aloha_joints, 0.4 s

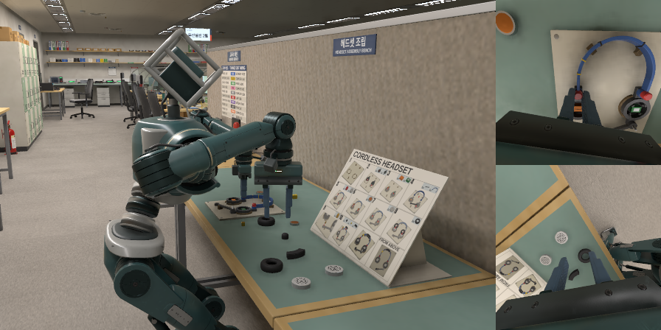R joints 77 120 -55 130 -69 104 -56, 198 -452 182, 0 0 -100, -94 35 0, 39. L joints 103 61 -108 133 -90 81 60, 326 214 42, 0 0 -100, -20 -98 0, 14. Torso joints 273. Base. Camera -196 -1419 517, 31 93 -21, 95 -31 0
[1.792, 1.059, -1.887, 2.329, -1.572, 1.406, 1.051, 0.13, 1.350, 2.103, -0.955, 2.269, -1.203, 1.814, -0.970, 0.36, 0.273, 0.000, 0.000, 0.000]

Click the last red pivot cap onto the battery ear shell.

[1.791, 1.059, -1.888, 2.329, -1.574, 1.405, 1.051, 0.26, 1.350, 2.103, -0.955, 2.269, -1.203, 1.814, -0.970, 0.36, 0.273, 0.000, 0.000, 0.000]
